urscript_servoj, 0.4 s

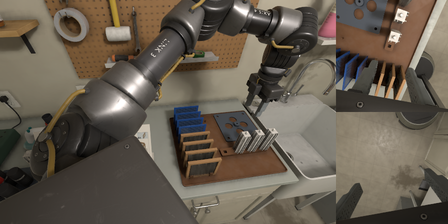R joints 148 62 -127 140 -82 28 161, 341 -392 1237, 0 0 -100, 0 100 0, 110. L joints 115 19 -123 75 -73 29 -60, 618 233 1191, 0 0 -100, -41 -91 0, 51. Torso joints 884. Base. Head 54 43. Camera 99 66 1585, 43 59 -68, 81 -59 0
servoj([2.5842, 1.0820, -2.2194, 2.4380, -1.4290, 0.4892, 2.8126]) # right
rq_move(0) # right
servoj([2.0146, 0.3265, -2.1427, 1.3151, -1.2697, 0.5123, -1.0445]) # left
rq_move(138) # left
set_torso([0.884])
set_base([0.000, 0.000, 0.0000])
set_head([0.9437, 0.7545])

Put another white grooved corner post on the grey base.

servoj([2.5805, 1.0744, -2.2172, 2.4341, -1.4258, 0.4902, 2.8157]) # right
servoj([2.0147, 0.3309, -2.1432, 1.3165, -1.2685, 0.5112, -1.0467]) # left
set_base([0.000, 0.000, -0.0986])
set_head([0.9417, 0.7546])
